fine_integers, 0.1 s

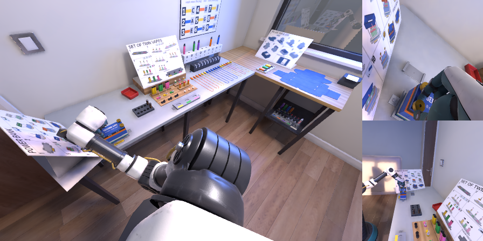R 535 -304 100, 0 0 -100, 87 -50 0, 6, tips 13 32 124, 16 60 125, 7 45 63, -10 43 56, -22 42 51. Base. Head -69 47. Camera 38 -77 647, 22 -63 -74, -93 -36 3
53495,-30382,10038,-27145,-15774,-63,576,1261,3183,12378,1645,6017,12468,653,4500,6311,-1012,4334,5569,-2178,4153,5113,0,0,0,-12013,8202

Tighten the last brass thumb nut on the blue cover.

53497,-30425,10054,-27253,-15663,-48,0,2211,6492,10871,2151,2970,10954,652,4503,6304,-1027,4366,5539,-2136,4151,5118,-8,1,-2,-12007,8202
